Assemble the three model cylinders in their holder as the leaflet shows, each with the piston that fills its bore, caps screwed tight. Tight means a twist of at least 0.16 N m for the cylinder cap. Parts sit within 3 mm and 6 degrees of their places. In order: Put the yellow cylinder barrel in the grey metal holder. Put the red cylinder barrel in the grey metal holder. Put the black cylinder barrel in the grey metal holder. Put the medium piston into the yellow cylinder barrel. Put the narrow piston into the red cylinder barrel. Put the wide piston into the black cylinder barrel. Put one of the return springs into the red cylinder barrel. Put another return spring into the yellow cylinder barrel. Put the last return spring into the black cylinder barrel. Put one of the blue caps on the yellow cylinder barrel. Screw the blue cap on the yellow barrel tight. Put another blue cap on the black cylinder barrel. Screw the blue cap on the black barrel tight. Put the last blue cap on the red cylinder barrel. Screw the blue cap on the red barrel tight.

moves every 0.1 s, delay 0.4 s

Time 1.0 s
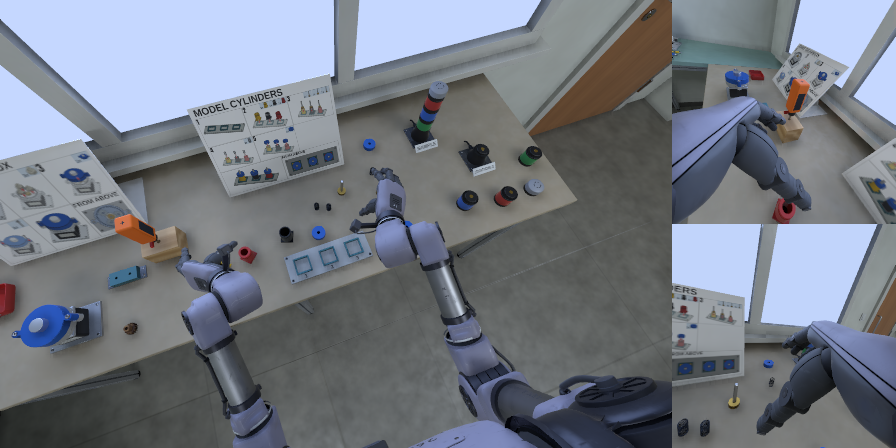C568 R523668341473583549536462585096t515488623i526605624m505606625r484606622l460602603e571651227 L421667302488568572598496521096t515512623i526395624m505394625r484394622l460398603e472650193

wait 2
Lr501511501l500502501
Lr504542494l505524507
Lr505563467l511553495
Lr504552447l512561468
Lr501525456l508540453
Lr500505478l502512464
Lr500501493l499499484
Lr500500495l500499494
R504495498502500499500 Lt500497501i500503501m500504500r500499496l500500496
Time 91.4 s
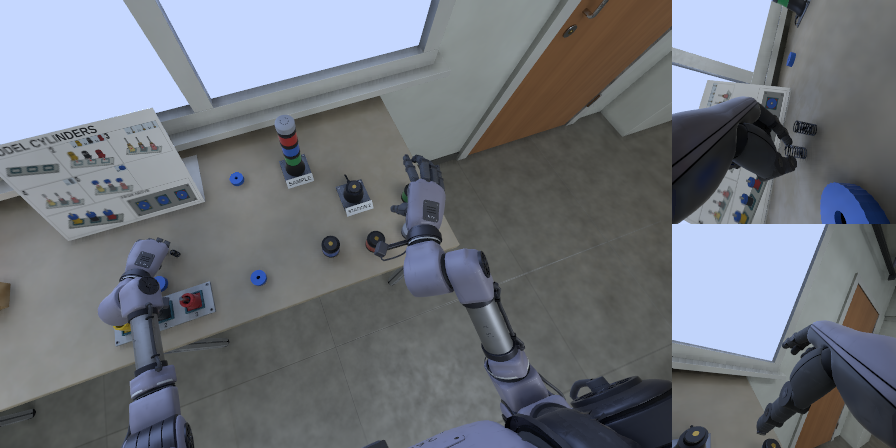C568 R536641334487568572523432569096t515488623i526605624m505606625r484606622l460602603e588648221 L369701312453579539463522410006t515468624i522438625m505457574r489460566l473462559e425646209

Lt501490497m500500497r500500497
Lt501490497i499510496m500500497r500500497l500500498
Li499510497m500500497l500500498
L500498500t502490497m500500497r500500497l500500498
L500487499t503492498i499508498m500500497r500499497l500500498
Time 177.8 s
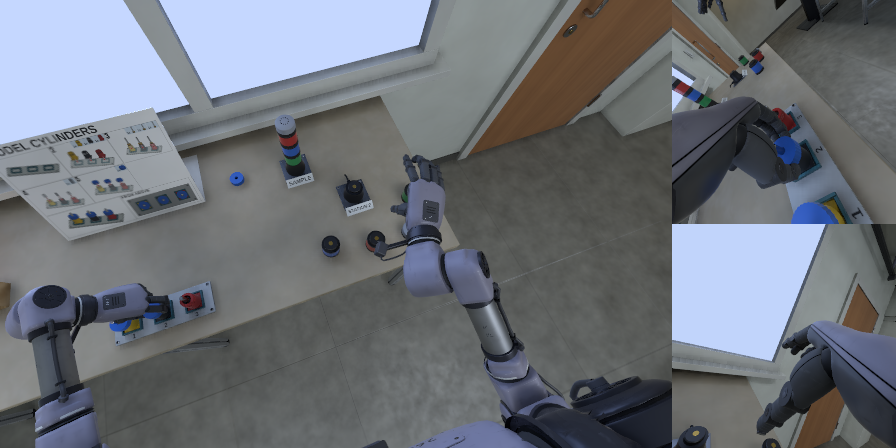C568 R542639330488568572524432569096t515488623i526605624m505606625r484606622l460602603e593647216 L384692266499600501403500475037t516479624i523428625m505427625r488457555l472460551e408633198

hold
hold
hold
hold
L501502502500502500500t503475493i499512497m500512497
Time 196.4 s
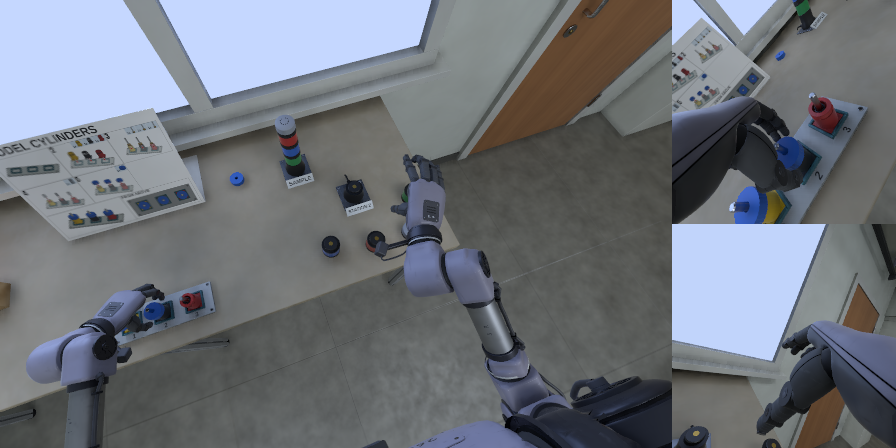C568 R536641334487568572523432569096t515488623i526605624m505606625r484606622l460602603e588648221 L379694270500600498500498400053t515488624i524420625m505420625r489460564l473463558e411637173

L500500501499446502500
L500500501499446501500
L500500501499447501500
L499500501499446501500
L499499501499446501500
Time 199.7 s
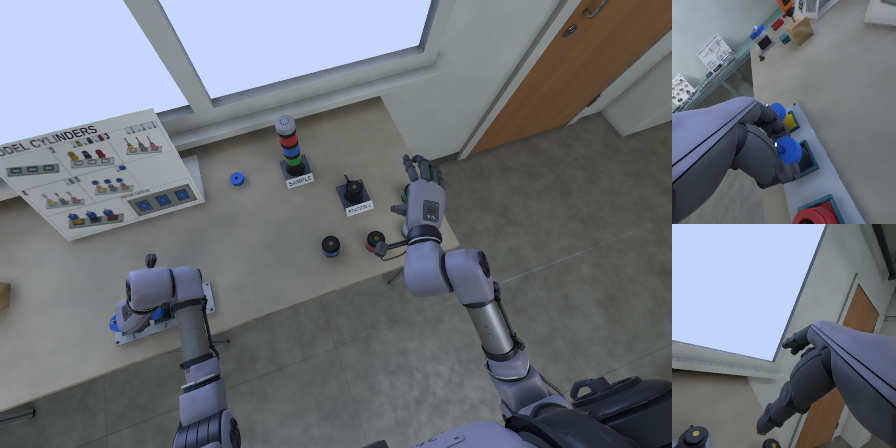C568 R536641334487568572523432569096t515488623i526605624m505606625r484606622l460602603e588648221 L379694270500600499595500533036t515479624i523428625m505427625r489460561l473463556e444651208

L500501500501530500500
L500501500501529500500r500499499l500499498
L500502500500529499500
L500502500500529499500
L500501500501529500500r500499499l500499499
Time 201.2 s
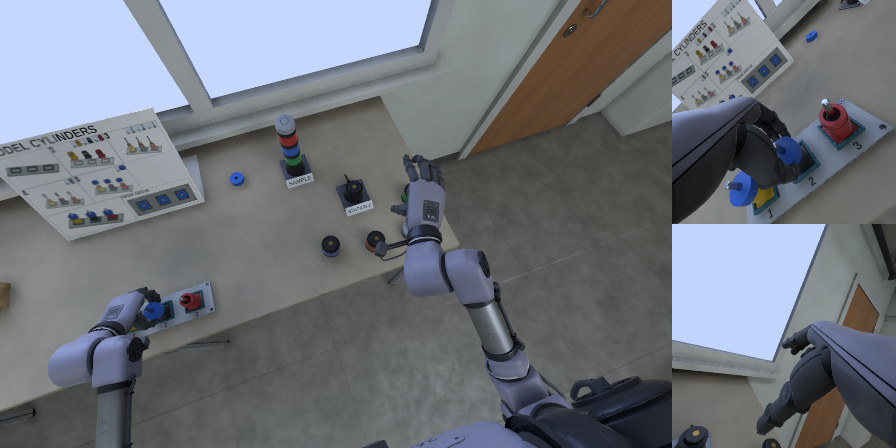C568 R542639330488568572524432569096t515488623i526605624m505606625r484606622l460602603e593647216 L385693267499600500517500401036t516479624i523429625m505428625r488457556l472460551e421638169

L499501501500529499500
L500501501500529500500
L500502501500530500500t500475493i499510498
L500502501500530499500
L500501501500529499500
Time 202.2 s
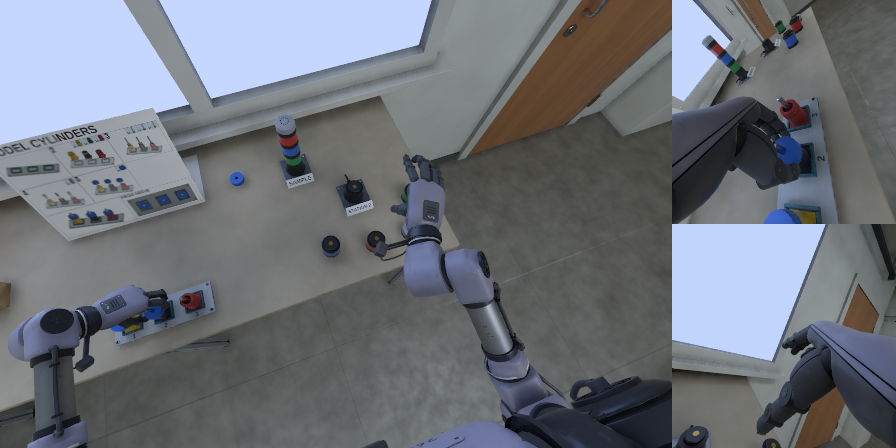C568 R542639330488568572524432569096t515488623i526605624m505606625r484606622l460602603e593647216 L385693266500600500424500435036t516479624i523428625m505428625r488457556l472460551e408632186

L501500501500498500500
L501501500
hold
hold
hold
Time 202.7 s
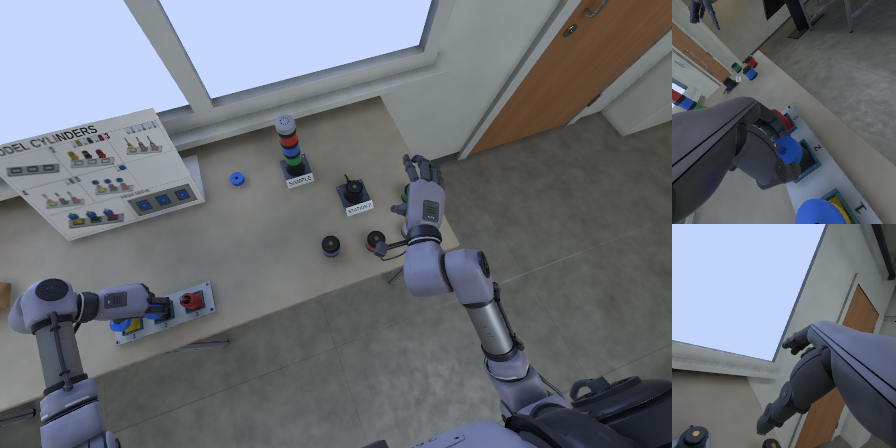C568 R536641334487568572523432569096t515488623i526605624m505606625r484606622l460602603e588648221 L379694270500600500403500476036t517479624i523428625m505427625r488457556l472460551e404634206

hold
L501502501500504500500
L502503502500508500500
L502503503500510500500
L502502503500510500500
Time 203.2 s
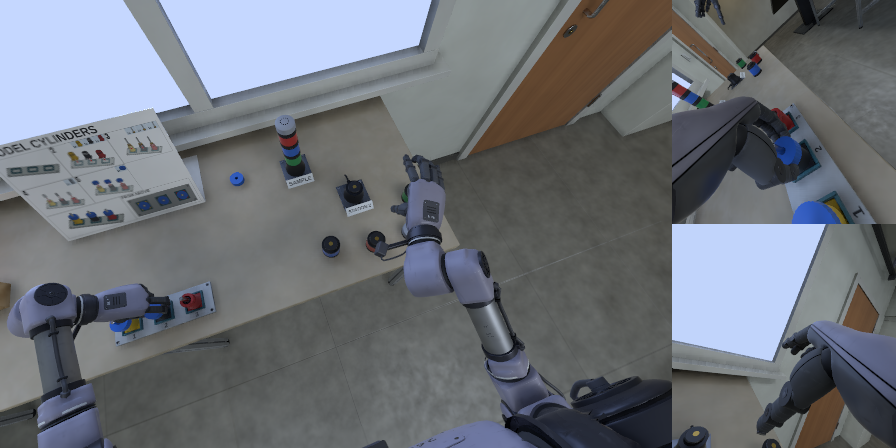C568 R536641334487568572523432569096t515488623i526605624m505606625r484606622l460602603e588648221 L379694269500600500405500468036t514479624i523428625m505427625r488457556l472460551e404634203

L502502502500510499500
L502502502500510499500
hold
L502502502500503500500
hold
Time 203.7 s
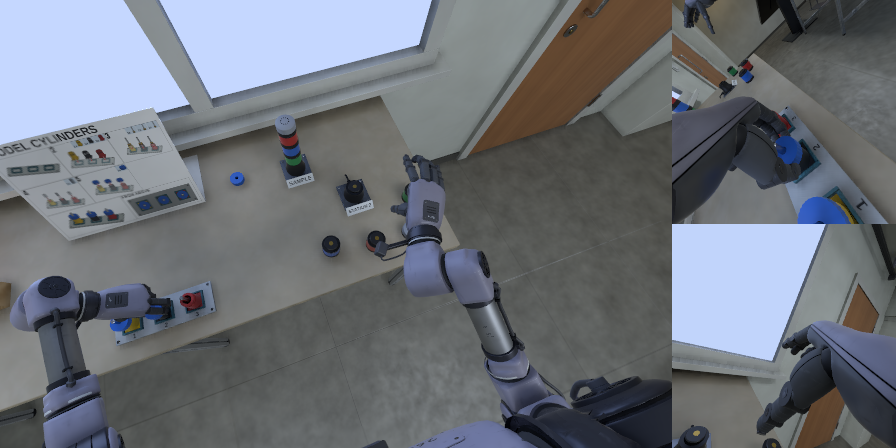C568 R542639330488568572524432569096t515488623i526605624m505606625r484606622l460602603e593647216 L385693266500600500402500481036t517479624i523428625m505428625r488457556l472460551e410633204

Lt496476493m500509498
Lt497482496i500508499m500507499
Lt499494499i500503500m500502500
L502501502t500501500i500499500m500500499
Lm500499500
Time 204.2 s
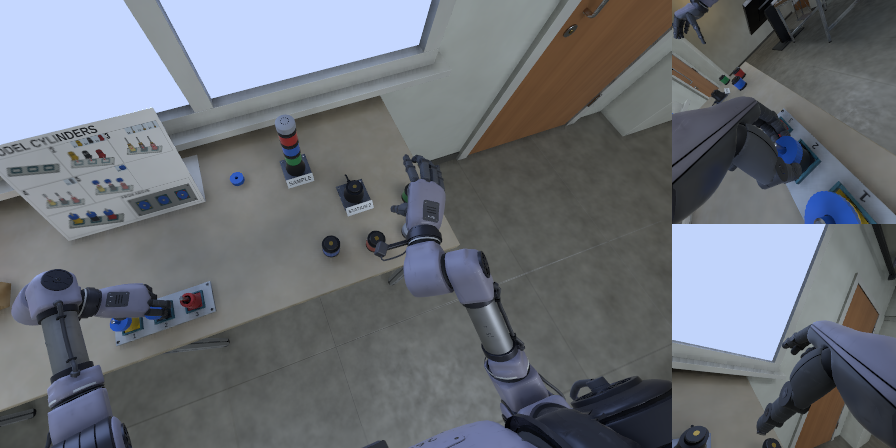C568 R542639330488568572524432569096t515488623i526605624m505606625r484606622l460602603e593647216 L385693266500600500401500489036t517479624i523428625m505428625r488457556l472460551e410633207

L501500501500500500500t499500500i500499500m500499500
L501499501500496500500t499500500i500499500m500498500
L501498501500492500500t499502500i500497500m500497500
L501497500500485500500t498506500i501493500m500493500r500501503l500501502
L500493500500481500500t497510499i501490500m500490500r500502506l500501504
L499486499500486500500t496512499i501490500m500490500r500503507l500501504
L500478500t498506500r500501506l500501505
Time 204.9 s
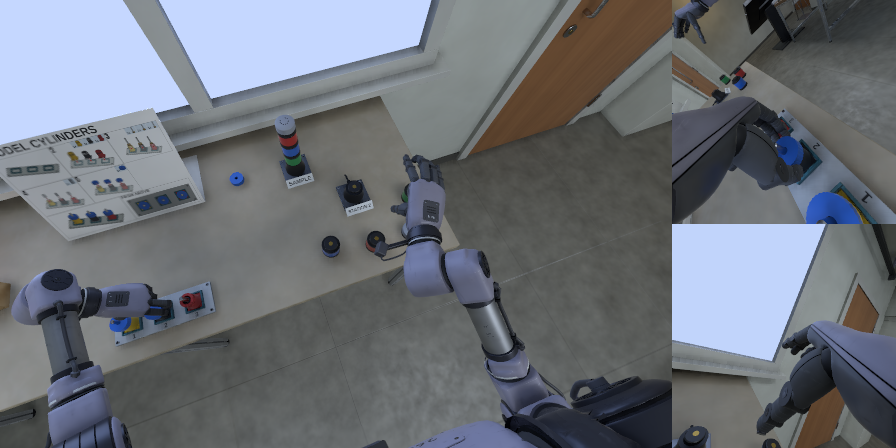C568 R537639330488568572524432569096t515488623i526605624m505606625r484606622l460602603e588646216 L380692266500600500401500487041t519483624i523426625m505426625r488457556l472460551e405633206

L500473501r500500504l500501504
L500473500t500498500r500500503l500501504
L500480499t500498500r500500502
L500487500
L500494500
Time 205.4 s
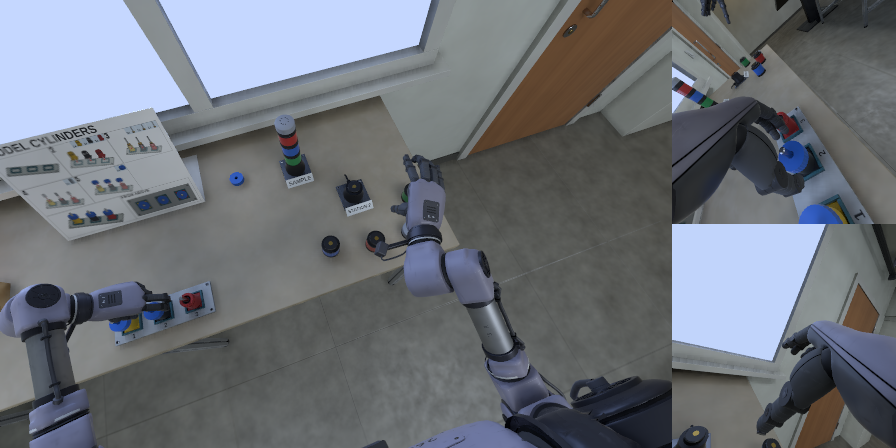C569 R539636328487568572523432569096t515488623i526605624m505606625r484606622l460602603e591644215 L382684263500600500406500465065t515494624i524415625m505415625r489460563l473461555e405629193

hold
hold
L500500500
B501500499
B506500489
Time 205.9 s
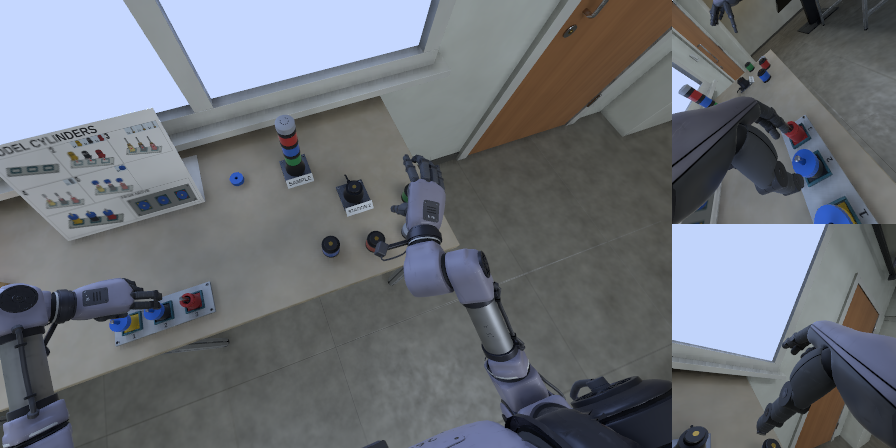C568 R536641334487568572523432569096t515488623i526605624m505606625r484606622l460602603e588648221 L379679270500600500406500465064t515492624i524414625m505414625r489460566l473462559e399630197

B516501472
B526501455
B531501448
B529500450
B521500464
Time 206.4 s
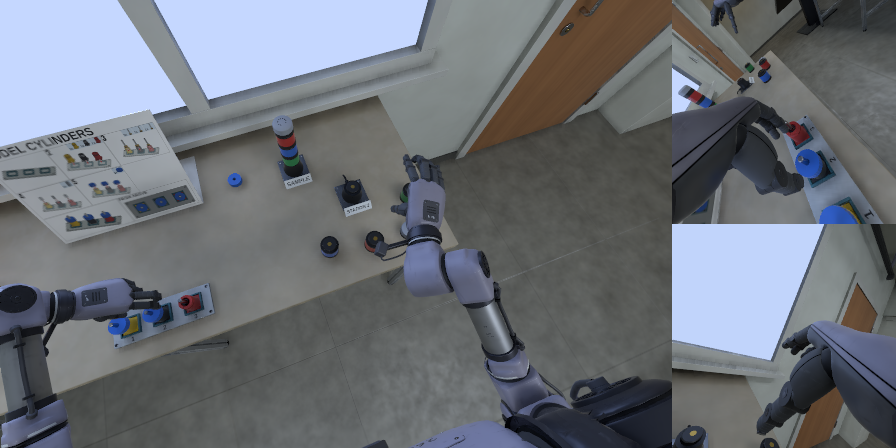C568 R538639330488568572525432569096t515488623i526605624m505606625r484606622l460602603e588646216 L380677268500600500406500467064t515492624i524414625m505414625r489460566l473462559e398628194

B510500483
hold
hold
hold
hold
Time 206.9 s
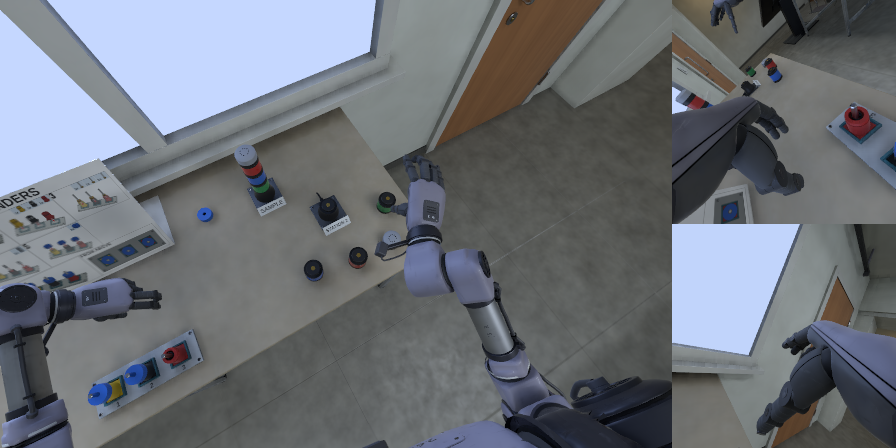C569 R537641326490568572526432568096t515488623i526605624m505606625r484606622l460602603e585649210 L379679268500600500405500469064t515492624i524414625m505414625r489460566l473462559e395631193

hold
hold
L502502511500493500500
L505505525500486500500
L508507538500478500500
L510508546500473500500
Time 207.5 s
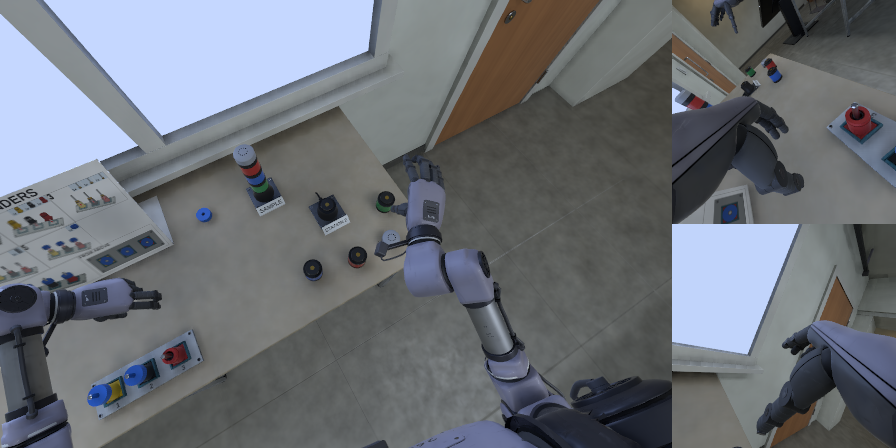C570 R537641325489568572526432568096t515488623i526605624m505606625r484606622l460602603e585649210 L378679266500600500405500468064t515492624i524414625m505414625r489460566l473462559e395631193

L510509549500471500500
L510510550501471501500
L510510550501470501500
L511510550501470501500
L510509550501470501500
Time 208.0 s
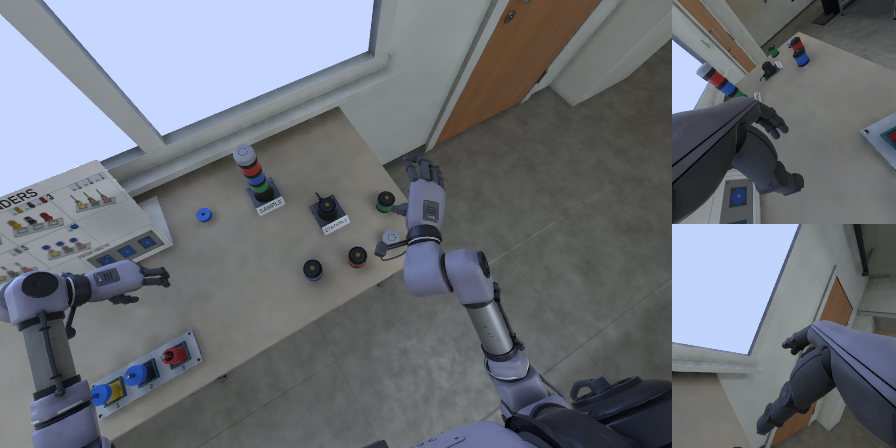C570 R537641325490568572526432568096t515488623i526605624m505606625r484606622l460602603e585649210 L381682280500600499418500443064t515492624i524414625m505414625r489460566l473462559e401635200

L511509552500470501500
L510509551500470501500
L510510551501469501500
L510511550501469502500
L510512548500471502500
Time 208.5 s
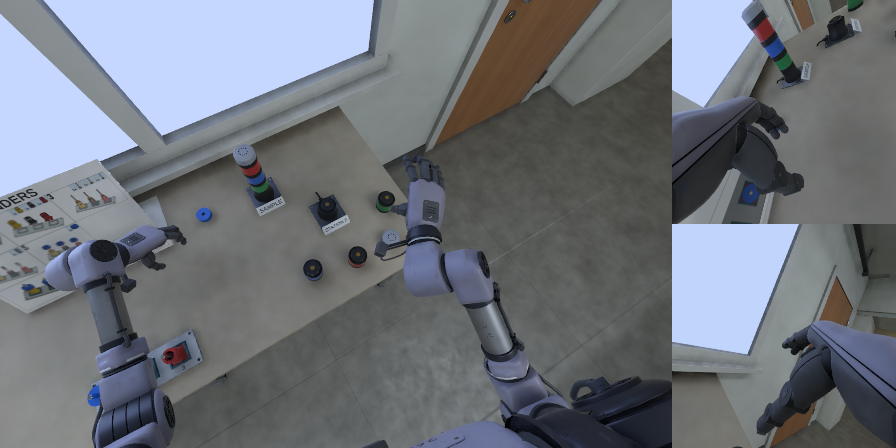C570 R537641325490568572526432568096t515488623i526605624m505606625r484606622l460602603e585649210 L387687305501600500458500409064t515492624i524414625m505414625r489460566l473462559e417640216

L509513542500476501500
L507515532501482501500
L504516517501490502500
L502514506
L500509500500499501500
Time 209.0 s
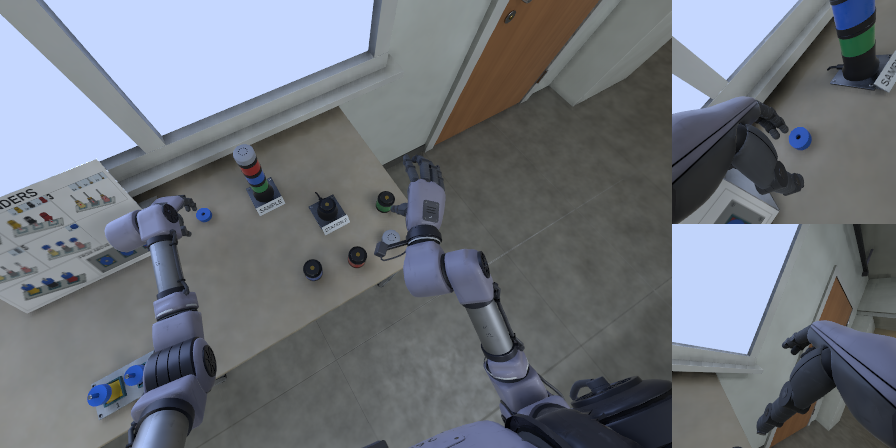C570 R537641325490568572526432568096t515488623i526605624m505606625r484606622l460602603e585649210 L393693331501600499511499401064t515492624i524414625m505414625r489460566l473462559e432635237

hold
hold
hold
hold
hold
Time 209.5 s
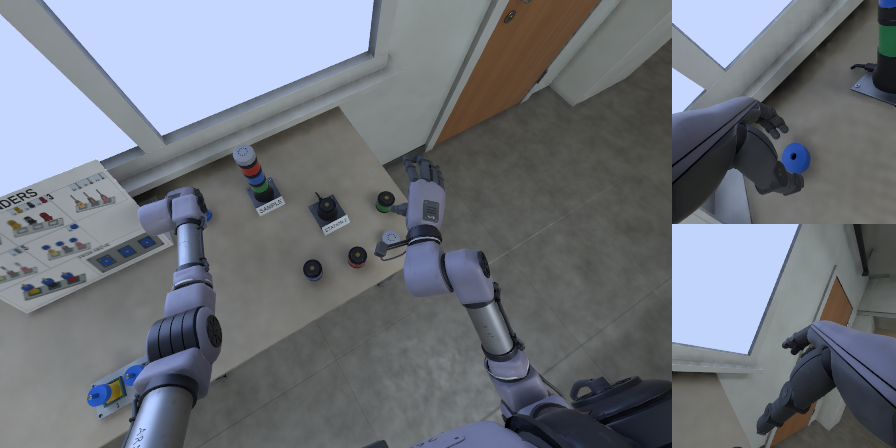C570 R537641325490568572526432568096t515488623i526605624m505606625r484606622l460602603e585649210 L395700339500600500528500404064t515492624i524414625m505414625r489460566l473462559e435627247

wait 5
L500508500t500495500i500504500m500503500
L500515500t500494500i499506500m500505500
L500515501t500494500
L500511501t500495500i499505500m500505500
Lt500496500i500505500m500505500
Lt500496500i500505500
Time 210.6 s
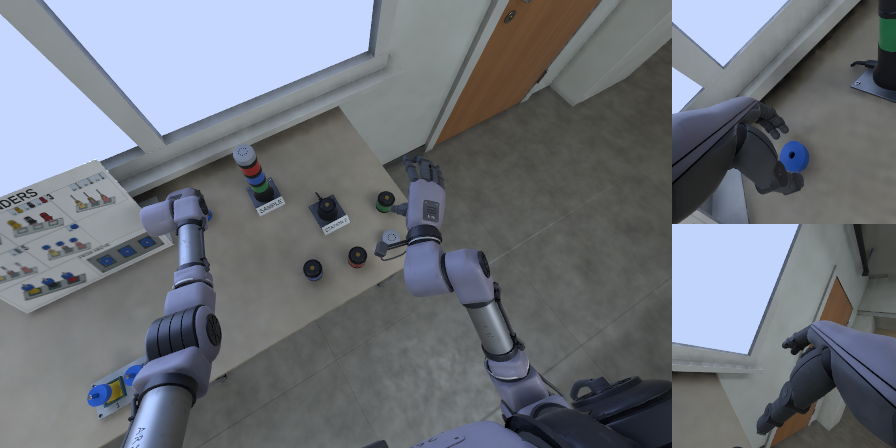C570 R537641325489568572526432568096t515488623i526605624m505606625r484606622l460602603e585649210 L395702339500600500528500404060t515490624i524415625m505415625r489460566l473462559e435627248

Lt500497500i500505500m500504500
Lt500496500i500505500m500504500
Li500504500m500504500
Lt500496500i500504500m500504500
Lt500501500i500499500m500504500
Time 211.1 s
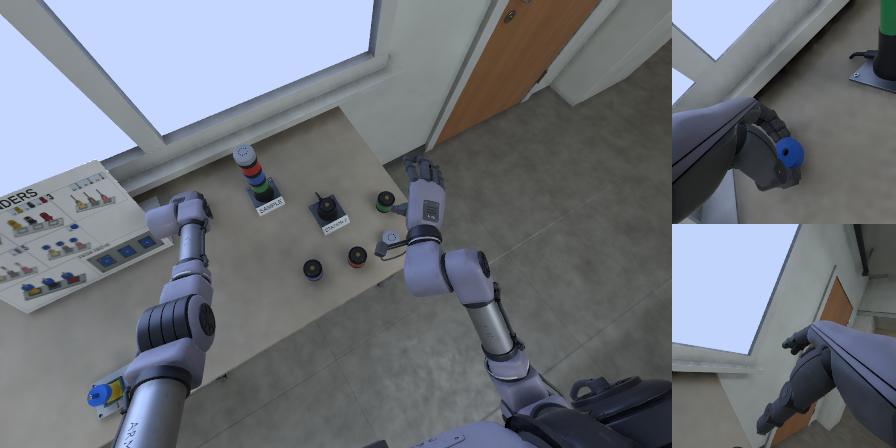C570 R537641325489568572526432568096t515488623i526605624m505606625r484606622l460602603e585649210 L395706340500600500528500404045t515483624i523424625m505422625r489460566l473462559e434622252

Lt500498500i500501500m500501500
Lt501490498i500504499m500503499r500500498l500500499
L500501499t501482497i499508499m500506499r500500497l500500497
Lt501481496i499509498m500507498
Lt501481496i499510498m500509497r500500497
L500500500m500510497r500500497l500500498
Li499510498l500500498
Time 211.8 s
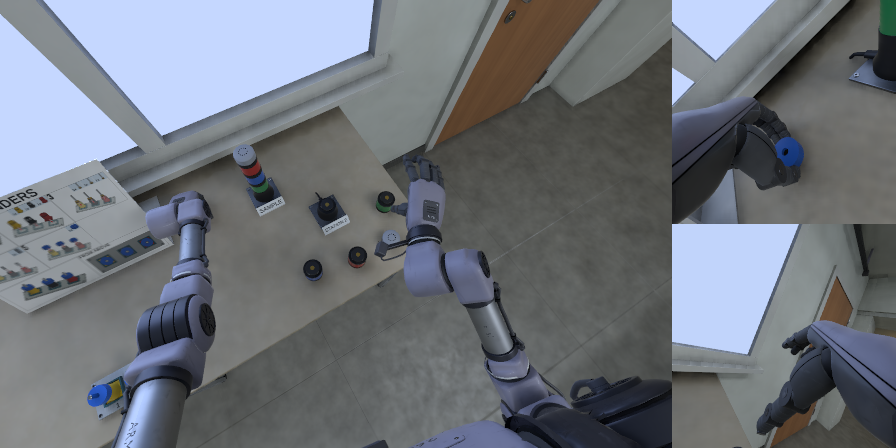C570 R537641325489568572526432568096t515488623i526605624m505606625r484606622l460602603e585649210 L395706340500600500528500404039t515481624i523427625m505427625r489460565l473462559e434622252

L500498500r500500497l500500498
L500487499l500499498
L500476495500498500500
L500474482500493500500m500509498r500499498l500499498
L501478468500489500500
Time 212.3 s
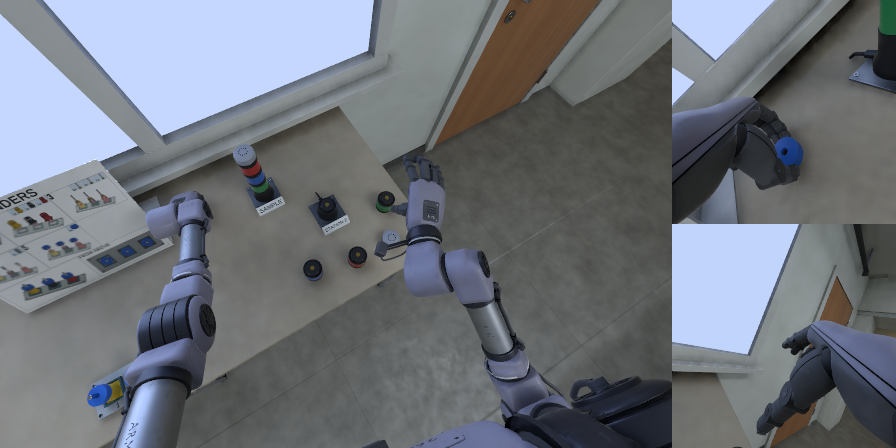C570 R537641325489568572526432568096t515488623i526605624m505606625r484606622l460602603e585649210 L395706340500600500528500404037t515480624i523428625m505427625r489460561l473462555e434623252

L501482455500485500500
L500485449500482500500t502481496r500499499l500499499
L500488444500480500500
L500490444499480499500
L500490443499479499500m500509497r500499499l500499499
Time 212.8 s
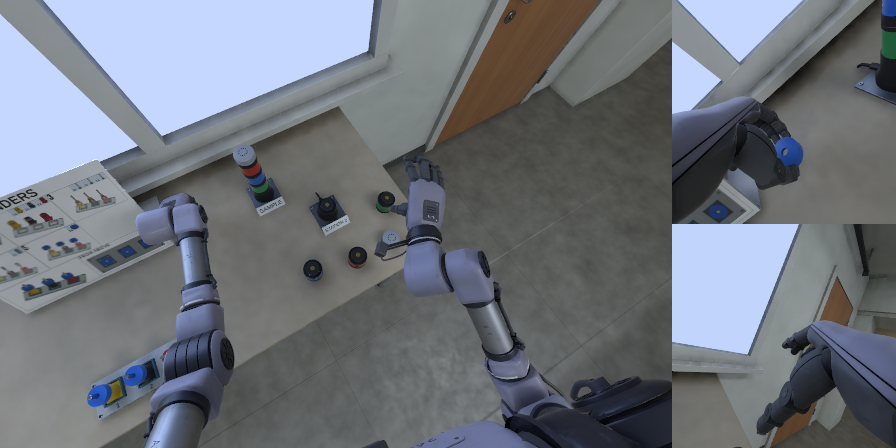C570 R537641325489568572526432568096t515488623i526605624m505606625r484606622l460602603e585649210 L395695330500600500538500408037t514480624i523428625m505427625r488459557l473461552e439636238

L500489444499479500500
L500490443499479500500
L500490442499479500500
L500490443499480500500
L500490444499480500500
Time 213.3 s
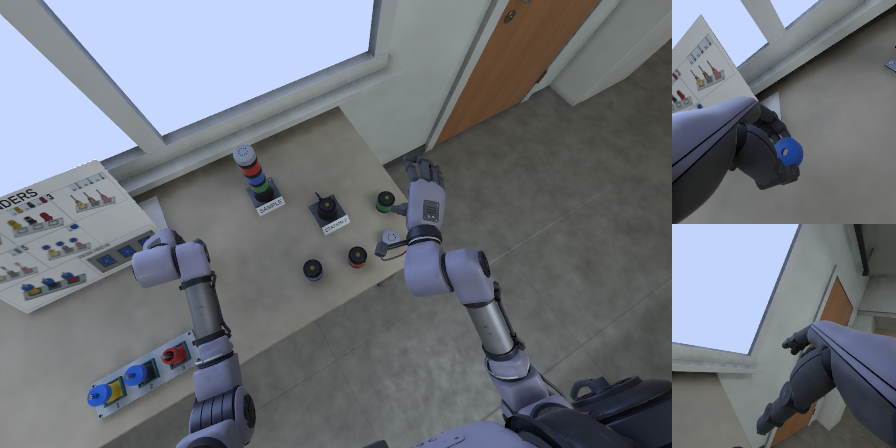C570 R537641325489568572526432568096t515488623i526605624m505606625r484606622l460602603e585649210 L394688302500600501568501427037t514480624i523428625m505427625r488458556l472460551e447649214

L500490443499480500500
L499490444499480500500
L500490443499479500500
L500491443499479500500
L500495448499481500500
